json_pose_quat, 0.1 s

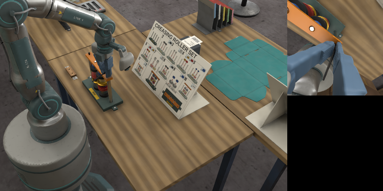R 339 -31 206, -1 0 -100, 17 -99 -1, 4. Base. Camera -264 -873 1111, 49 50 -71, 71 -70 0
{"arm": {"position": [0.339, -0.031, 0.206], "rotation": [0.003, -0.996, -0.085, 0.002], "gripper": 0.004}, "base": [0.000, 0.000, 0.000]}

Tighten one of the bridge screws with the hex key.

{"arm": {"position": [0.340, -0.031, 0.212], "rotation": [0.001, -0.996, -0.087, 0.002], "gripper": 0.000}}
